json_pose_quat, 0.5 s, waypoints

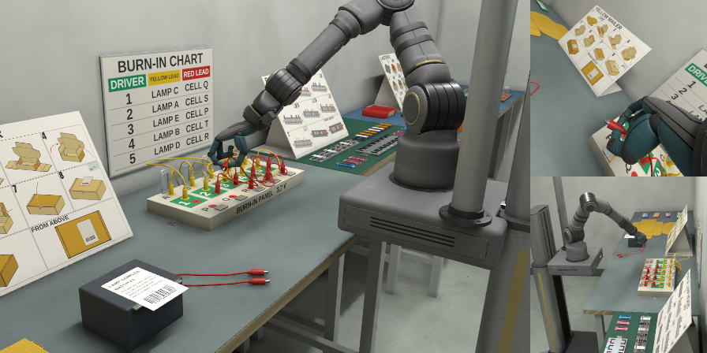R 436 207 151, -3 18 -98, 94 34 3, 0, tips 15 32 90, 16 52 91, 5 38 53. Base. Camera -213 1069 499, 51 -80 -32, -84 -54 2
{"arm": {"position": [0.436, 0.207, 0.151], "rotation": [0.065, -0.572, -0.815, -0.065], "gripper": 0.000, "thumb": [0.015, 0.032, 0.090], "index": [0.016, 0.052, 0.091], "middle": [0.005, 0.038, 0.053]}, "base": [0.000, 0.000, 0.000]}

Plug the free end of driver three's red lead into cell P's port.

{"arm": {"position": [0.467, 0.186, 0.154], "rotation": [-0.102, -0.589, -0.800, 0.056], "thumb": [0.017, 0.044, 0.082], "index": [0.017, 0.041, 0.086]}}
